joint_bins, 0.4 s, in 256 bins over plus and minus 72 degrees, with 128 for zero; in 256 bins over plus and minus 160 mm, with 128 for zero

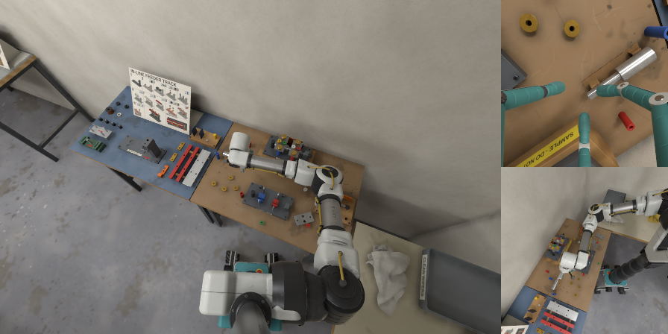R joints 69 13 -89 92 56 -84 74, 608 72 116, 22 2 -97, 97 9 23, 44, tips 0 -36 200, 21 12 200, -21 12 200. Torso joints 486. Base. Camera 41 -3 1171, 45 3 -89, 5 -100 0

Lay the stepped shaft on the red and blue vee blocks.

126 99 121 81 120 137 150 64 128 128 128 128 128 128 128 128 128 128 128 128 128
